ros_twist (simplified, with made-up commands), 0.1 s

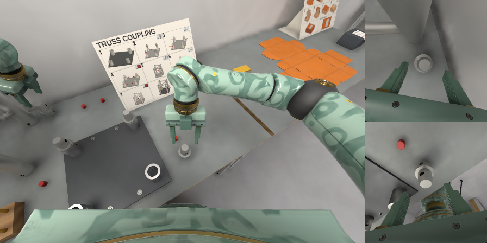R 354 -8 121, -34 0 -94, -1 -100 0, 64. L 540 604 120, 2 33 -94, 100 -1 2, 64. Base. Head 0 57. Camera 151 0 543, 54 0 -84, 0 -100 0

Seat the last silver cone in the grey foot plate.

right_twist: {linear: {x: -0.008, y: 0.001, z: -0.032}, angular: {x: 0.00, y: 0.00, z: 0.00}}
right_gripper: {position: 0.064}
left_twist: {linear: {x: -0.002, y: 0.006, z: -0.033}, angular: {x: 0.00, y: 0.00, z: 0.00}}
left_gripper: {position: 0.064}
cmd_vel: {linear: {x: 0.000, y: 0.000}, angular: {z: 0.00}}
head: {pan: 0.00, tilt: 0.00}
